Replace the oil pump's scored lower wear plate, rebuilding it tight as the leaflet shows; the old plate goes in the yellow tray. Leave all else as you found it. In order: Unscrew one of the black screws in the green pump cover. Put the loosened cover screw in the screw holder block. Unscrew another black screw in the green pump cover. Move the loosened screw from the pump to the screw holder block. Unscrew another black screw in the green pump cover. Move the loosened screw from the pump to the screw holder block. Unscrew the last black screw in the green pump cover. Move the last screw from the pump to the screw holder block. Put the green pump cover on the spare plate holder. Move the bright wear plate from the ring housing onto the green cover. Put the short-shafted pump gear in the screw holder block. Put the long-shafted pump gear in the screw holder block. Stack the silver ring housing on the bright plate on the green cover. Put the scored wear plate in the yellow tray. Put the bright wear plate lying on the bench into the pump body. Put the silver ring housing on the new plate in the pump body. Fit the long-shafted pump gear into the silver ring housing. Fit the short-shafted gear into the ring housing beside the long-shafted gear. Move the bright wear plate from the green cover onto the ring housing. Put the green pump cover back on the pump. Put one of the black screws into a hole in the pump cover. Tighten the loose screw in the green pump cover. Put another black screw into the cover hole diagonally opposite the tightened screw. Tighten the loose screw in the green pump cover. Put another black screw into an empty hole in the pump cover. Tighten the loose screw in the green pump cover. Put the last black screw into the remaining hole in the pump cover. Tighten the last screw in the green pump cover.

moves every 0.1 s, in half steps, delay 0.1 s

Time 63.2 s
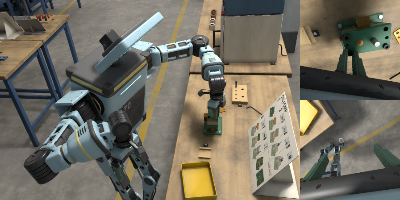C536 R456724451500600501447501415110e385696434 L560777572501600500557500582012e549707647

L500500500498392500500
L500500500498388500500
L500500500498388502500e500500500
L500500500500388502500
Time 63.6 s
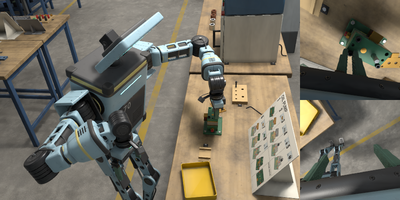C536 R456724451500600501447501415110e385696434 L560777572501600499484501599012e548707647

L500500498500386502500
L500500498500386500500
L500500498498388500500e500500500
L500500498498388500500
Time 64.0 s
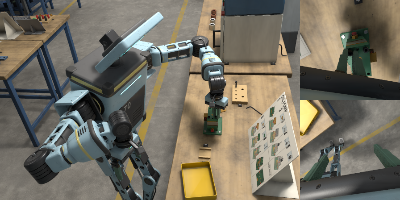C536 R456724451500600501447501415110e385696434 L560777572501600500410501543012e549708647

L500500498498388500500
L502500498498388502500
L502500498498388502500e500498500
L502500498498388500500
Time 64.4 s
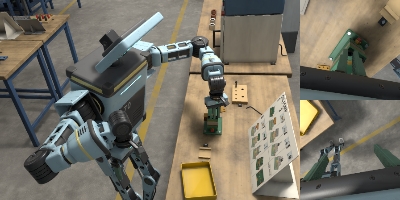C536 R456724451500600501447501415110e385696434 L559777572501600500408500461012e548708647

L502500498500388500500
L502500498498388500500
L502500498498388500500e498500502
L502500498498386500500
